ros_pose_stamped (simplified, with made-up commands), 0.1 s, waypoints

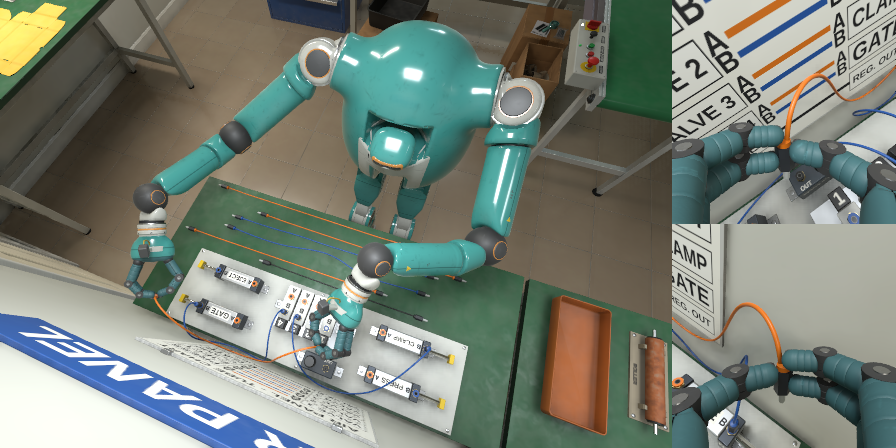R 697 -404 229, 84 35 -40, 50 -80 33, 4, tips 0 -13 130, 12 7 130, -12 10 132. L 662 0 230, 84 -23 -49, -45 -81 -39, 5, tips 0 13 129, 12 -8 130, -12 -11 131. Base. Camera 651 75 955, -35 -19 -92, -36 93 -5
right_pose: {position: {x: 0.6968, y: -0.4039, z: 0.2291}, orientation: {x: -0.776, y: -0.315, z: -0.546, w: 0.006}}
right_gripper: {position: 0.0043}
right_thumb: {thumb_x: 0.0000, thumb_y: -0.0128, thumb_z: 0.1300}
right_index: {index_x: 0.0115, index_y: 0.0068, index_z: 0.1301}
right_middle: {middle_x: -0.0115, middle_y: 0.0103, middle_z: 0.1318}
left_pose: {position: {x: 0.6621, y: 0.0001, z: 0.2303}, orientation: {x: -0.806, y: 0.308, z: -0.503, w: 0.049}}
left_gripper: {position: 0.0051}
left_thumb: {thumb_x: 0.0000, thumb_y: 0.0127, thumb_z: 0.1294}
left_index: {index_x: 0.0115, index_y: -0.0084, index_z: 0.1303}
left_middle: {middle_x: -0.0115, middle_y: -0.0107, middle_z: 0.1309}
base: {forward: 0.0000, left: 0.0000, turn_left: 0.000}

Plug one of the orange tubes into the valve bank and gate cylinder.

right_pose: {position: {x: 0.6901, y: -0.3458, z: 0.2058}, orientation: {x: -0.748, y: -0.284, z: -0.598, w: 0.049}}
right_gripper: {position: 0.0000}
right_thumb: {thumb_x: 0.0000, thumb_y: -0.0042, thumb_z: 0.1248}
right_index: {index_x: 0.0115, index_y: 0.0024, index_z: 0.1277}
right_middle: {middle_x: -0.0115, middle_y: 0.0018, middle_z: 0.1275}
left_pose: {position: {x: 0.6147, y: -0.0557, z: 0.1984}, orientation: {x: -0.782, y: 0.272, z: -0.561, w: 0.013}}
left_gripper: {position: 0.0000}
left_thumb: {thumb_x: 0.0000, thumb_y: 0.0067, thumb_z: 0.1264}
left_index: {index_x: 0.0115, index_y: -0.0054, index_z: 0.1283}
left_middle: {middle_x: -0.0115, middle_y: -0.0047, middle_z: 0.1279}
base: {forward: 0.0002, left: 0.0001, turn_left: 0.000}
